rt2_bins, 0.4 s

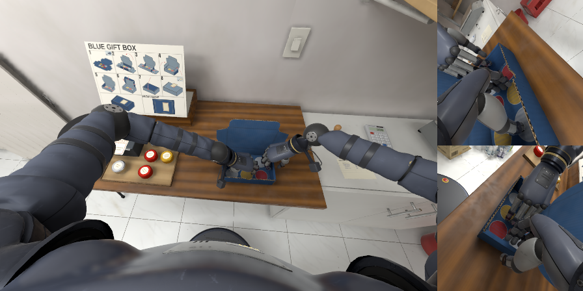R 443 -188 919, 1 -15 -99, -6 99 -15, 25, tips 14 26 124, 21 67 125, 4 66 125, -12 67 121, -27 70 109. L 424 -60 877, 18 -1 -98, -6 100 -2, 76, tips 13 -1 124, 20 -91 125, 4 -92 125, -12 -94 122, -28 -95 107. Base. Head 7 57. Camera 117 9 1546, 54 6 -84, 11 -99 0

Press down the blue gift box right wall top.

0 129 116 143 135 130 129 186 128 128 128 128 128 128 128 128 128 128 129 128 128 128 128 128 128 128 128 128 128 52 128 128 128 128 128 128 128 128 128 128 128 128 128 128 128 128 128 128 128 128
